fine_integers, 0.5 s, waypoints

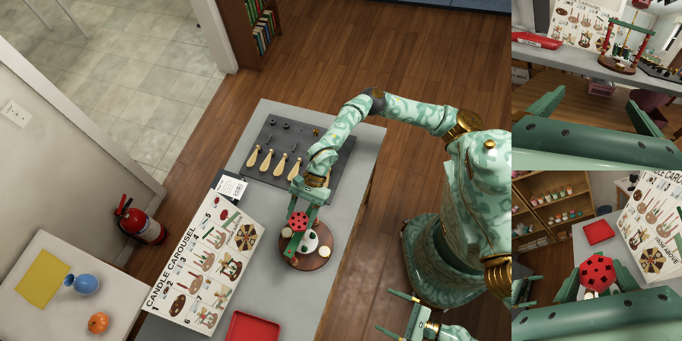R 669 51 256, 42 71 -56, 86 -51 -1, 57. L 432 289 17, 87 -47 -17, -47 -88 3, 110. Base. Camera 598 398 1263, 18 -46 -87, -98 1 -20
66897,5105,25634,-21074,-12029,-11095,5713,43219,28854,1691,21115,-4992,17675,11000,0,0,0

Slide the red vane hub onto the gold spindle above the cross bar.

66914,5071,24321,-20961,-12131,-11230,4729,43228,28808,1692,21114,-4993,17678,11000,-26,-35,2
